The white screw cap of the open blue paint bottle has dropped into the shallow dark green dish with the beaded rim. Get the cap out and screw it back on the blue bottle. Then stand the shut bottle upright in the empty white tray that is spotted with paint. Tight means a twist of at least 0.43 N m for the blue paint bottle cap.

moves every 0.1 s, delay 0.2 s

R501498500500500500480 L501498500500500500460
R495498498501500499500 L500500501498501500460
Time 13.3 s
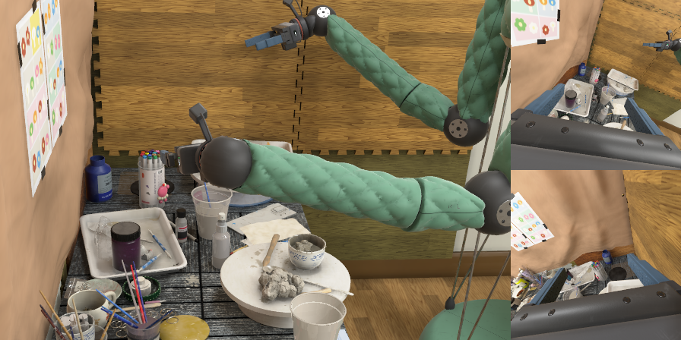C524 R499622735409529471475517595110e643655683 L474632561467529590593495536110e614640535

R485499495501499498500 L498502503494502501460
R474500491502499497500 L495504506489504501500
R466501489503499495500 L492506509485505501469
R461501487504499494500 L491506510483506502500
R459501487504499494500 L492508509482506503500
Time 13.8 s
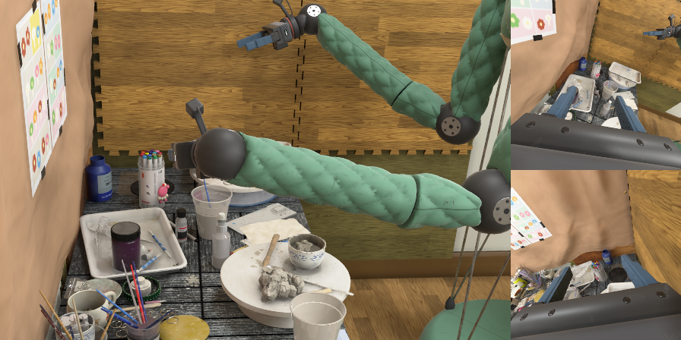C524 R490623732410533470474516595090e638655684 L472634563471539587595499532060e612638532

R457500486504498494500 L491506509482506503500
R456499485504498494500 L491507509482506503500
R456500485504499494500 L491506509482506504500
R457500486504499494500e460485507 L491506509482506505500
R457500486504498494500 L490505509483506505500
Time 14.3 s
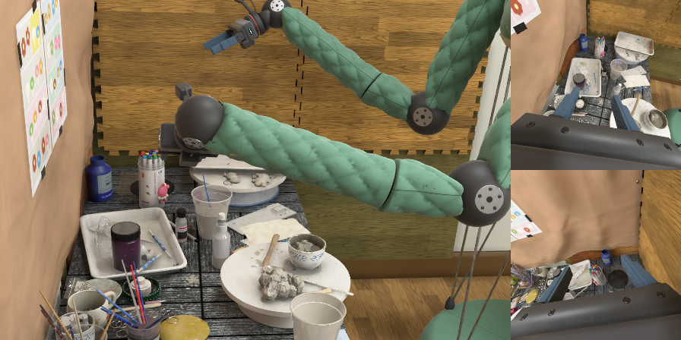C524 R467624725416545470473512596090e619650687 L467639568477564573597513519058e604631527

R456500486504498494500 L490506509483506505500
R457501485504499494500 L490505508483506505500
R457500486504499495500 L490505508482506506500
R457500486505498495500e459475506 L489504508482506507500
R457501486505498494500e458473507 L490505508483506507500
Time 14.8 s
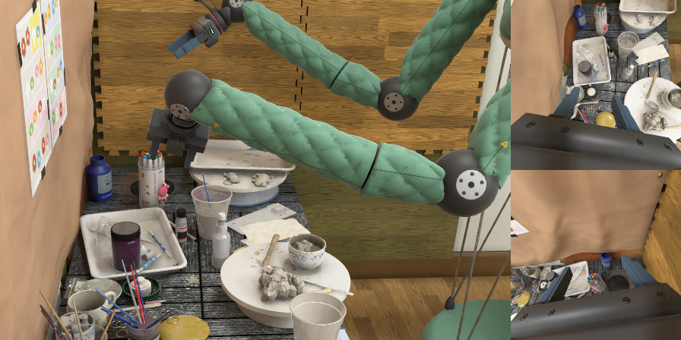C524 R443626717422556472471508595090e598641690 L461643573478582552597525502058e596625524

R457501486504499494500e457471504 L489504508483506507500
R456501485504499494500e456468502 L489505508483506507500
R457501486504499494500 L488503508484506508500
R459502486504498495500 L489503508484506508500
R463502487504498495500 L490503508485506509500
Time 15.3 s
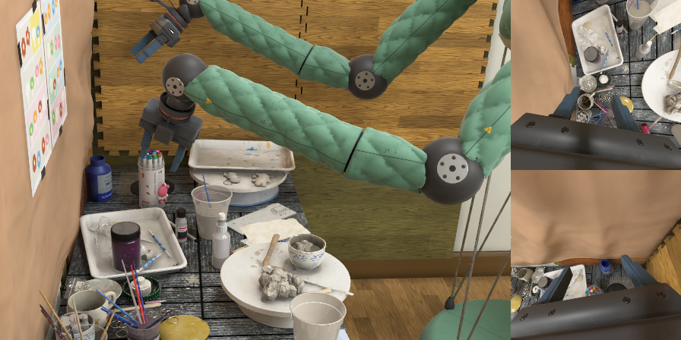C524 R419628709430566474469504595090e578628691 L454646578471592527592534482058e589620524

R467501489504499496500 L490502508486506509500
R474501490503500497500 L492502506488505507500
R481501492502500498500 L494500504492503505500
R487501495502500498500 L496499503495501503500
R491500496 L497499503497501502500
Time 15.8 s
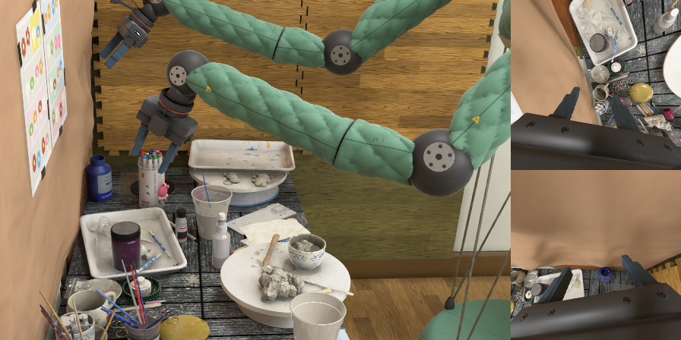C524 R401630704436573477467501594090e560612691 L449648582460591507584540463058e585617526

R495499497 L498499503
R499498498
hold
L501498500
hold
hold
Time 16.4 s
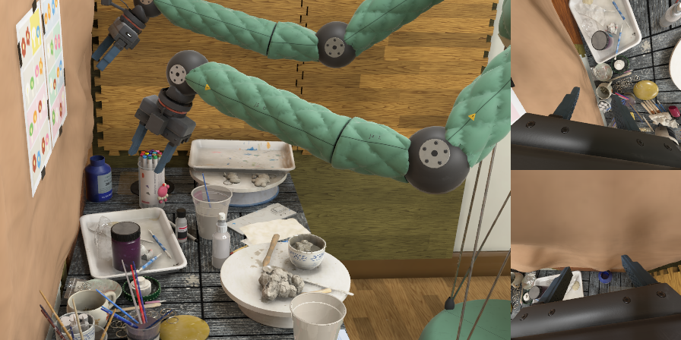C524 R397631702437574478467500594090e556607691 L447649583458591504583540461058e584616527

hold
R502496499 L502497499
hold
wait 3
R501499499 L501501500
R501504499e493497504 L501505499e495502504
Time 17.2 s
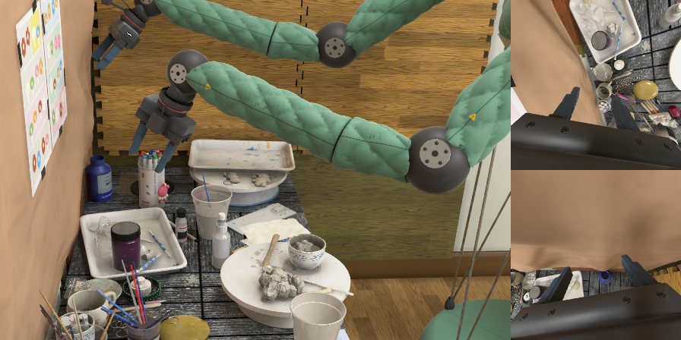C524 R397631702437574478467500594090e556607691 L447648583458591504583540461058e584616527

R501509499e493504504 L501509499e495508503
R502515500e493509503 L501514499e495514504
R501517499e493510501 L501518500e495516505
R501521499e494512501 L501522499e496518506
R501522499e494513501 L501523499e497520506
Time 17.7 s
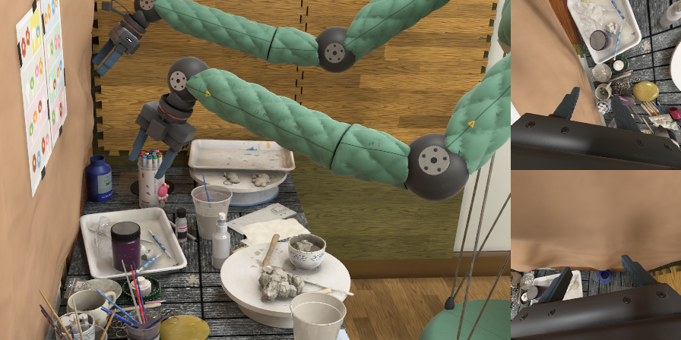C524 R397635702437574478467500594090e556611691 L447653583458591504583540461058e584620527

R502520500e494513501 L501521499e496519506
R502518500e493512501 L501520500e496518505
R502517499e493512501 L501518500e495518505
R501517499e493511501 L501517499e496518505
R501518499e493512501 L501518499e496518505
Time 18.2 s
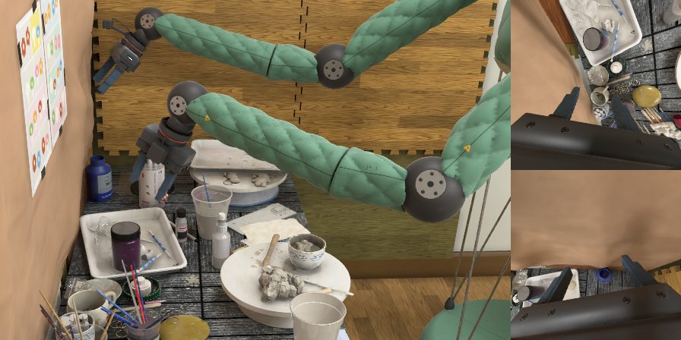C524 R398648702437574478467500594090e557622691 L447666583458591504583540461058e584631527

R501517499e493512501 L501518499e496518505
R501517499e493512501 L501518500e496518505
R501518500e493513501 L501519500e496519505
R501519500e494513501 L501519500e496519505
R501519499e494514501 L501519499e496519505
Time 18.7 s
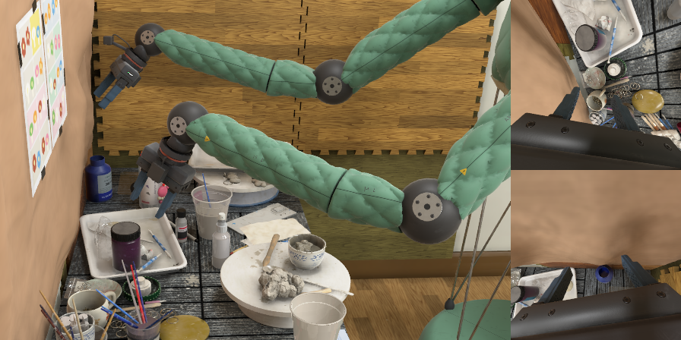C524 R397659702437574478467500594090e556635692 L447677583458591504583540461058e584644527

R501519499e494514501 L501520499e496519505
R501518500e494514501 L501519499e496519504
R502519500e494514501 L501520499e496519505
R502517499e494514500 L501518500e496519505
R501517499e494513500 L501518500e496519505
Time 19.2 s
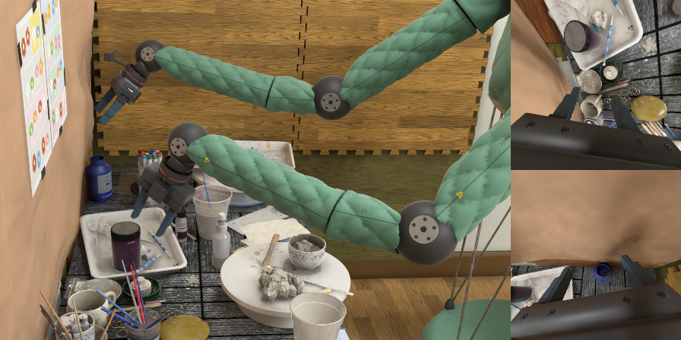C524 R397669702437574478467500594090e556644692 L447687583458591504583540461058e584653527

R501518499e494513501 L501519499e496519505
R501519499e494514501 L501520499e497519505
R501519500e494514501 L501519500e496519504
R501519500e494514501 L501519500e496519504
R501518499e495514501 L501519499e496519504
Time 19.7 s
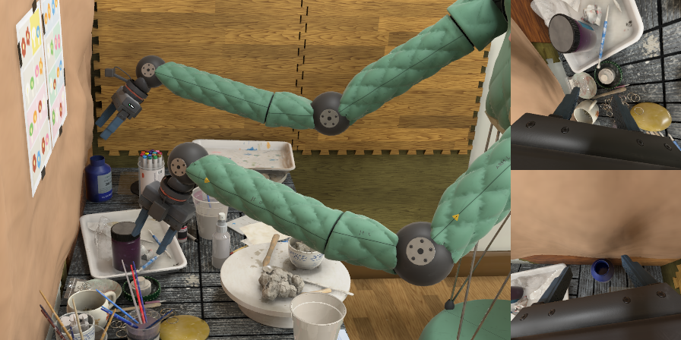C524 R398680702437574478467500594090e556655691 L447698583458591504583540461058e584664527

R501517499e495513501 L500518499e497519505
R501515500e494514501 L500516499e496519505
R501511500e494513501 L501512500e495517503
R501507499e494507501 L501508500e496511503
Re495499501 Le497504504
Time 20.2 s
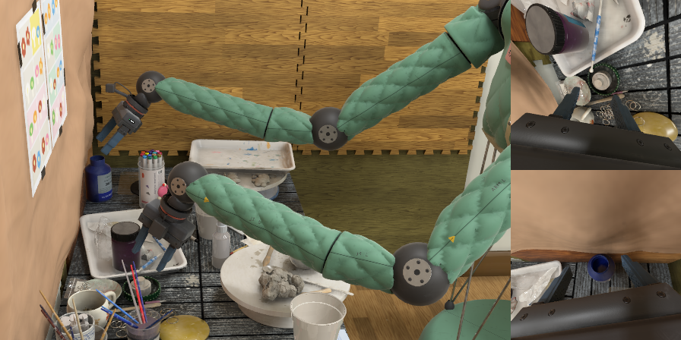C524 R397691702437574478467500594090e556665692 L447709583458591504583540461058e584675527

hold
hold
hold
hold
R498505500500499500500 L499501500499500494500
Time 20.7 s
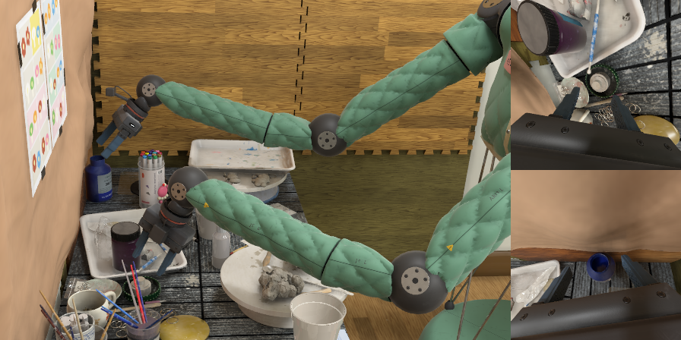C524 R397693702437574478467500594090e556669692 L447711583458591504583540461058e584678527

R496512500 L496504500498500488500
R494519499 L494505501498500484500
R494522498 L495507500498500483500
R494524498 L496506501499500483500
R495525499 L497508501499500483500
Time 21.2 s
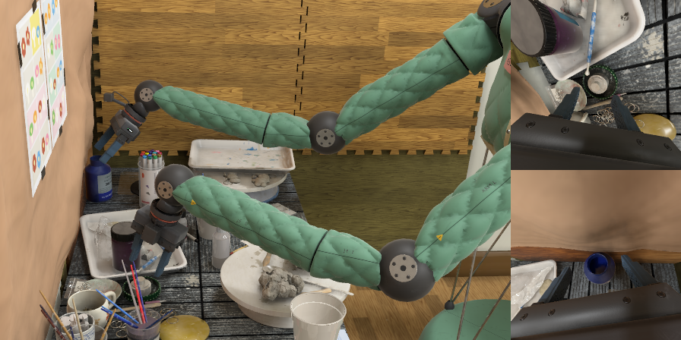C524 R395698702437574477466500594090e555667692 L446713583472596502588527460058e577673532

R496520498 L498511501498500486500
R498514498 L497514501498500490500
R499510498 L498514499
R500509499 L500512499500500499500
R500506499 L501511499
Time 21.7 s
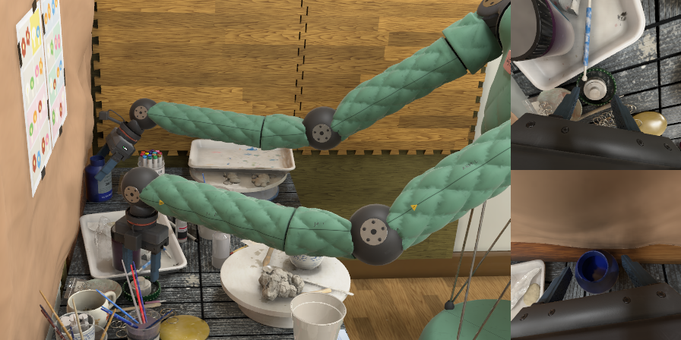C524 R392711702437574477466500594090e552664692 L443719584499600500592501460058e565662544

R500505499 L501509500
R500502499 L501504500
hold
hold
R502497499500500500460 L501498500500500500460
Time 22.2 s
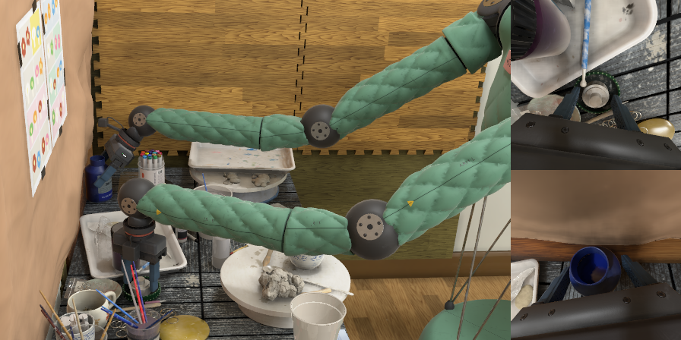C524 R392715701437574477466500594090e551663692 L443725584500600500592500460058e565662546

R502497499500500500460 L501498500500500500460
R501498499500500500460 L501498500500500500460
R501498500501500500460 L501498499500500500460
R501498500501500501490 L501498499500500500490
R501498500500500501490 L501499499500500500490
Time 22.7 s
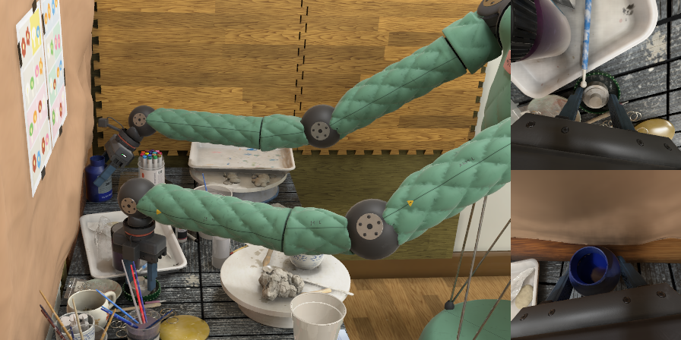C524 R392715701437574477466501594072e551663692 L443725584500600499592500460046e564661547

R501498500500500500490 L501499500500500500490
L501498500
hold
hold
hold
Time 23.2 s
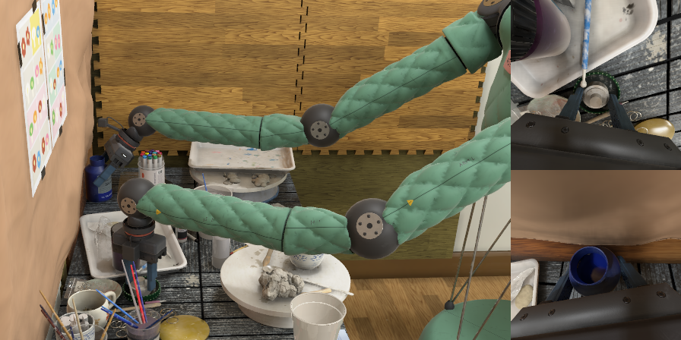C524 R391715701437574477466501594072e551663692 L443725584500600499592500460046e564661547

R506486500 L501492500
R510473501 L501487500
R512457500501499501500 L501484499
R513446499500498501500 L501483499
R515442496500498500500e502501502 L502481501501500502500e496494499
R518444495500498500500 L502478502502500504500
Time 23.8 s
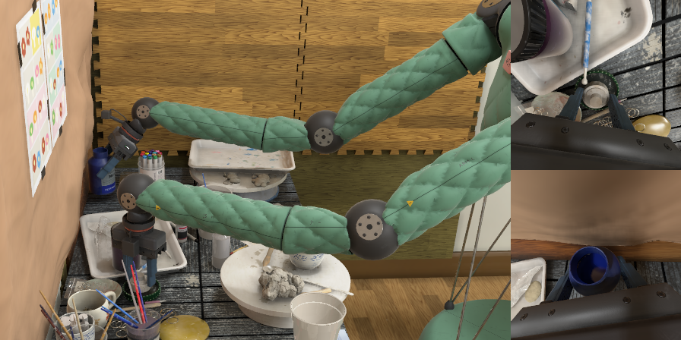C524 R395707702437575477466500594072e554667691 L443722584500600499592500460046e564661546

R523448493500497501500 L502477501502500505500
R527447492 L502476502502500505500
R532451490500498500500 L505477505502500506500
R535454488500498500500 L507478506502500507500
R538460486500497500500e511512496 L509479507502500507500
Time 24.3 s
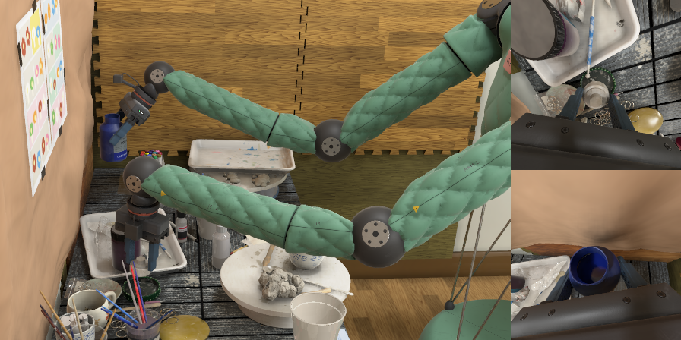C524 R405680699438574475462500593072e559673690 L443711585493600502591507460046e566663540

R541463485e513514497 L510478509502500507500
R544466485500498500500 L512480510502500506500
R546470483499497500500 L512482510502500506500
R549474482 L513483512503500507500
R549479481500498500500e520517492 L514485513503500506500e509509496
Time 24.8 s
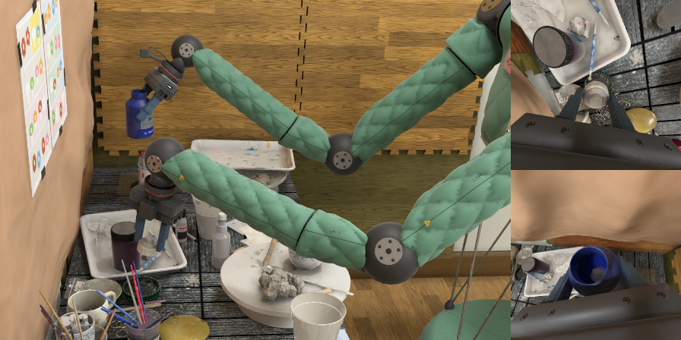C524 R426661692439575473459499591072e567682687 L448700589481598505590519460046e572669535

R552483480500497500500e522519493 L516485513502500506500
R552486481500497500500e524519491 L516485513502500505500
R552491481500498500500e526519489 L516488513502500505500
R552495480500498500500e528519489 L515487513502500505500
R554500479500497500500e532521489 L517488514501500504500
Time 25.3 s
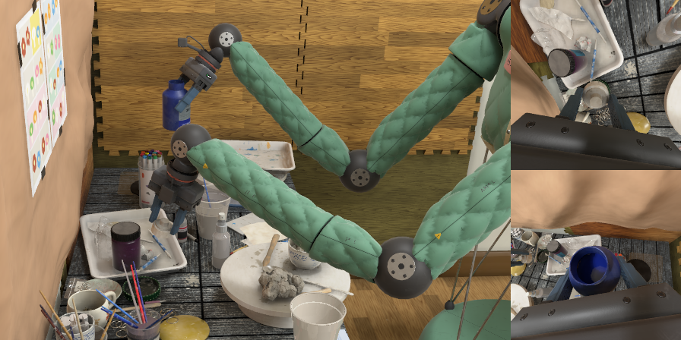C524 R452651683440574470455500589072e579692682 L455693596470595509587531461046e578674532

R553503479500497500500e534521489 L518489514501500504500
R552508480e537521489 L517489514501500504500
R551513480500498500500e541521489 L518490515502500503500
R549518481500497500500e544521489 L518491515502501502500
R547522482500497500500e547520490 L518492515501501502500
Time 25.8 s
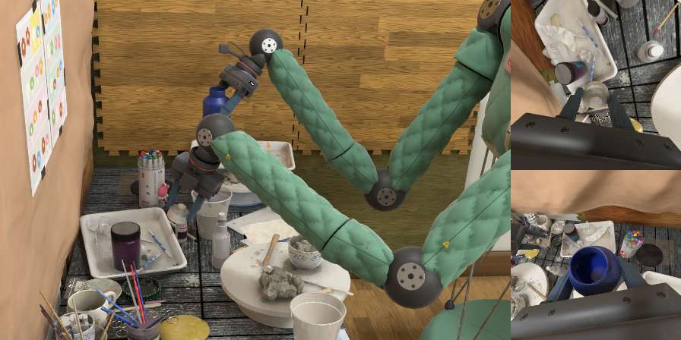C524 R479653673441574469452499588072e597703677 L464687603462592511584539462046e583679532

R545527483499498500500e551519491 L518492515501500502500
R543532483499498500500e556517491 L519492515501500502500
R538536486500497500500e556515493 L518493515501500502500
R534540487e556512495 L518493515
R529545489500498499500e556510497 L518494515501500501500
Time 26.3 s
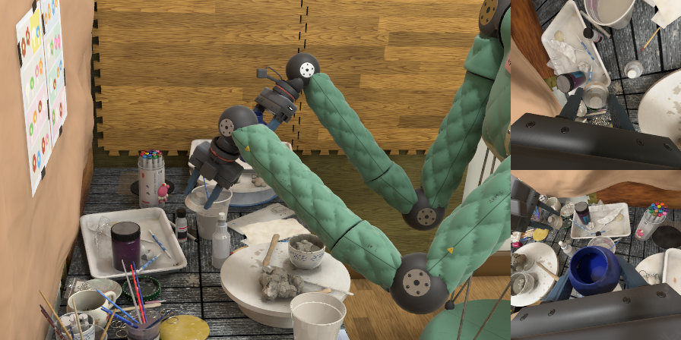C524 R503667664442574466449500586072e624714672 L473683612459590513582543463046e587683533

R524547491500498500500e553507498 L519495515
R519549493500498500500e548504500 L519496515
R515551494500498500500e542503501 L518495515501500500500
R509545497500498500500e531501501 L514496512
R506539499500498500500e522500502 L512498511
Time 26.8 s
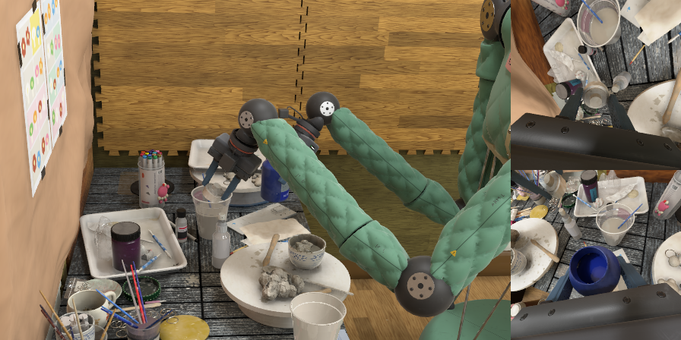C524 R517691659444574464445500584072e653718670 L483681620457589514581545463046e590686536

R503528499e513500502 L511498510
R501516500 L510498509
R501506500 L507498505
hold
hold
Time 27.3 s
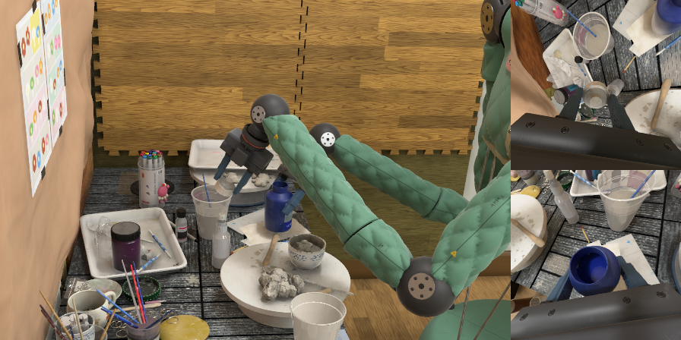C524 R519710658445574462443500582072e665719671 L489680626457589515581545464046e591688539

hold
R501498500
hold
R500498500
R500498500
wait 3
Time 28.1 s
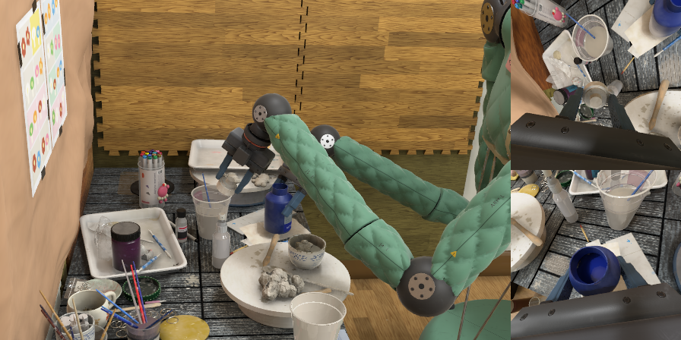C524 R519711658445574462443500582072e665719671 L489680626457589515581545464046e591688539

R502502500
R504507500499500500500
R504507499
R502505499500500500518
hold
hold
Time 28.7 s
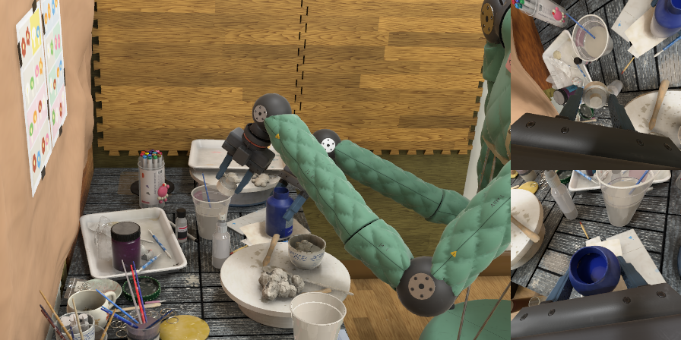C524 R520714658445574462443501582072e668718671 L489680626457589515581545464046e591688539

hold
hold
Re498501513
Re498501524
Re498501529
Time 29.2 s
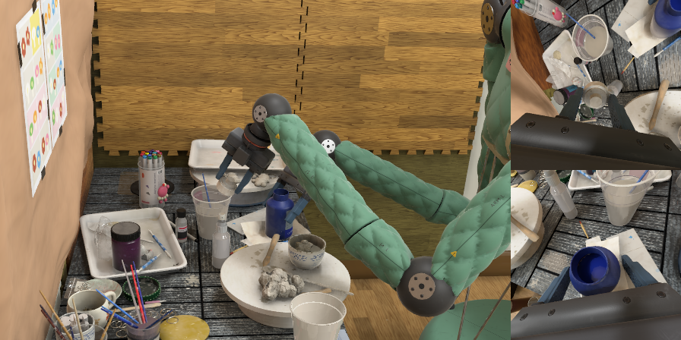C524 R520715658445574462443500582090e668718671 L489680626457589515581545464046e591688539

Re497501528
R501499500499500501500e499501522 L503498501
R501500499497500504500e506500501 L509496508499500498500
R500501499495500508500 L517494516498500495500
R499501498492500511500 L525494524497500491500
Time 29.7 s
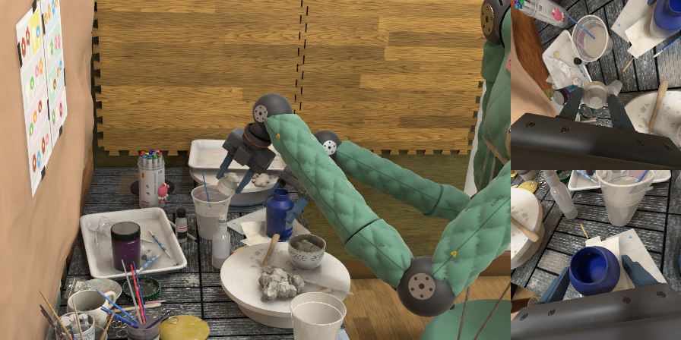C524 R520715658444573461444500583090e668719683 L490680627457589515582545464046e592689539

R499501499491500513500 L532495531496500489500
R499502499491500515500 L536496536495500487500e493498535
R499502499491500515500 L537497536495500487500e492495532
R500502499490500514500 L537500536496500487500e485488520
R500501499491500514500 L536504535496500487500e475479503
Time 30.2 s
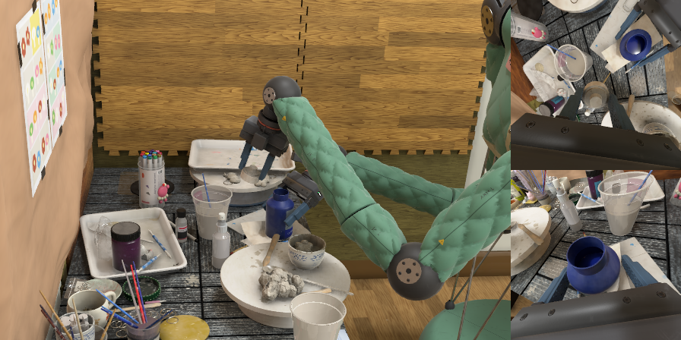C524 R519716657430553452443500582090e678718681 L505678642474596509588527461046e589688552

R500501499493500512500e512498521 L533512530496500487500e473476497
R501500500494500509500 L529518526496500488500e479479498
L519522516498500491500e486485496
L509520507499500495500e490490492
R500499499 L503512500500500497500e495495493
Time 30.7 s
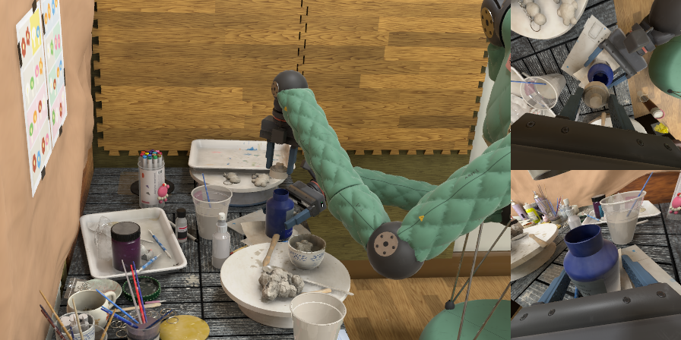C524 R519718657422531446443500582090e687716688 L522684659496600500592504460046e578679556

hold
hold
R501498500
hold
hold
R501498498
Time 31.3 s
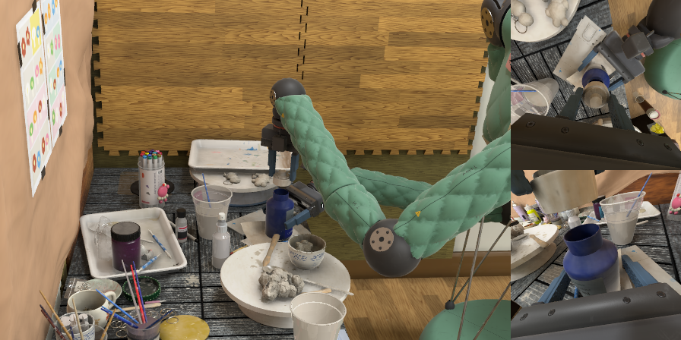C524 R519718657422531446443500582090e687716689 L523689660499600500592501460046e576676554

L500499499
hold
R500498500
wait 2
R500498499500500501500 L501500500
R500498499500501501460 L500503499e496495495
R500498499500501501460 L500505499e493492492
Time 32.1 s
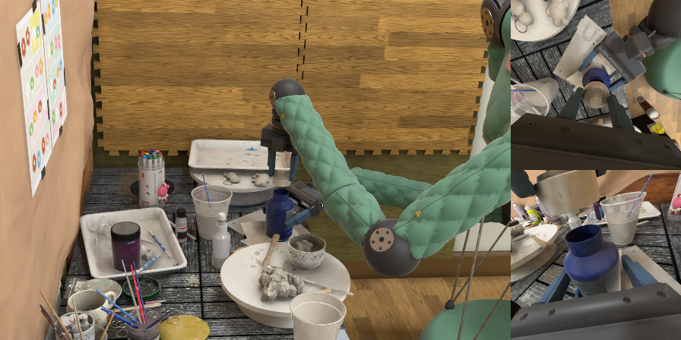C524 R519717657422531446443500582090e687716689 L523689659499600500592501460046e576676554

R500498500500500500460 L500506499e493492491
R501498500500500500460 L501506499e494493493
R501498500500500500490 L500504499e494492493
R501498499500500500490 L501502499e494491494
R501499500501500500490 L501501500e493491494
